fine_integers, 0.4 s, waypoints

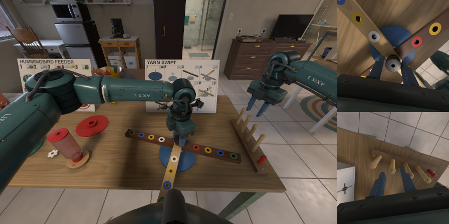R 548 -348 1010, 1 1 -100, -86 -51 -1, 36. L 423 -24 962, 0 0 -100, -91 -42 0, 40. Base. Camera 114 3 1354, 77 3 -64, 4 -100 0
54841,-34799,100978,-27183,15532,-121,3634,42349,-2409,96183,-26471,16870,4,4030,0,0,0

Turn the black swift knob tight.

54867,-34819,100945,-27183,15532,-121,3634,42353,-2444,96338,-27035,15943,5,4359,2,-1,0
